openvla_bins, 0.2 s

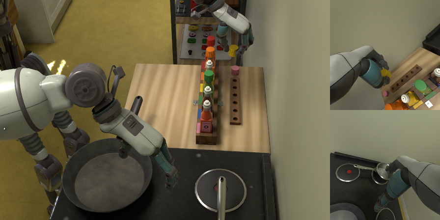R -42 132 944, 5 70 71, 83 36 -42, 119, tips 21 -14 152, 30 130 154, 6 130 155. L 238 -215 1381, 8 62 78, -96 -17 23, 23, tips 21 -36 153, 34 -78 154, 9 -80 154. Base. Camera 1084, -5 -70 -71

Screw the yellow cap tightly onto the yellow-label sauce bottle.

128 128 128 128 128 128 255 128 128 128 128 128 128 128 128 128 113 126 130 125 80 80 17 128 128 128 128 128 128 128 128 128 128 128 128
